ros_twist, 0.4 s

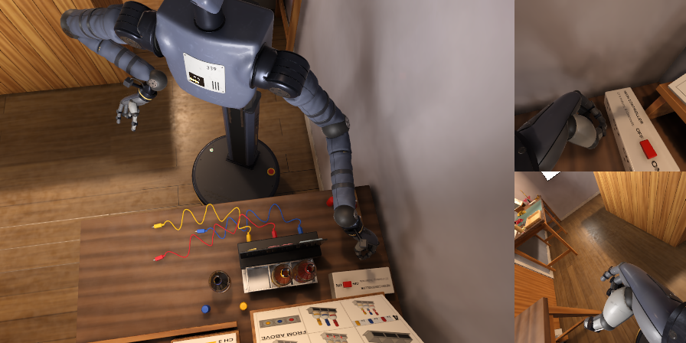R 219 -333 165, 82 3 -57, -20 -92 -35, 53, tips 15 0 124, 15 93 125, 6 43 74, -10 40 66, -22 39 59. L 364 659 106, 56 15 -81, 48 -86 17, 0, tips 16 -42 120, 18 -53 121, 7 -44 67, -10 -41 60, -21 -41 54. Base. Camera 639 341 1350, -33 -11 -94, -36 93 2

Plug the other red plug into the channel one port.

right_twist: {linear: {x: 0.001, y: 0.000, z: -0.001}, angular: {x: 0.00, y: 0.00, z: 0.00}}
right_gripper: {position: 0.053}
right_thumb: {thumb_x: 0.000, thumb_y: 0.000, thumb_z: 0.000}
right_index: {index_x: 0.000, index_y: 0.000, index_z: 0.000}
right_middle: {middle_x: 0.000, middle_y: 0.000, middle_z: 0.000}
right_ring: {ring_x: 0.000, ring_y: 0.000, ring_z: 0.000}
right_little: {little_x: 0.000, little_y: 0.000, little_z: 0.000}
left_twist: {linear: {x: -0.041, y: -0.030, z: 0.047}, angular: {x: 0.00, y: 0.00, z: 0.00}}
left_gripper: {position: 0.016}
left_thumb: {thumb_x: -0.003, thumb_y: 0.032, thumb_z: 0.009}
left_index: {index_x: -0.004, index_y: -0.029, index_z: 0.009}
left_middle: {middle_x: 0.000, middle_y: 0.001, middle_z: 0.009}
left_ring: {ring_x: 0.000, ring_y: 0.001, ring_z: 0.009}
left_little: {little_x: -0.001, little_y: 0.002, little_z: 0.008}
cmd_vel: {linear: {x: 0.000, y: 0.000}, angular: {z: 0.000}}
